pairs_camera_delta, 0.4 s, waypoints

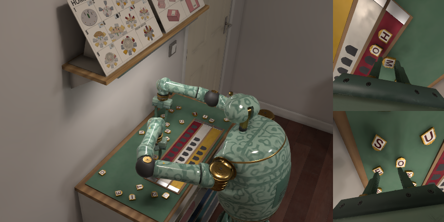R -34 36 2172, -9 90 44, 95 21 -24, 51. L -58 236 1908, -4 80 60, -98 -13 11, 34. Base. Camera 1407, 3 -79 -61

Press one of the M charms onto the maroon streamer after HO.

R: position x=-20 y=-1 z=+1 rotation rx=-2.7 ry=+30.8 rz=+25.4 | L: position x=+63 y=-2 z=+18 rotation rx=-0.7 ry=+16.7 rz=+11.8 grip=-33 | base forward=+0 left=+0 turn_left=+0.0
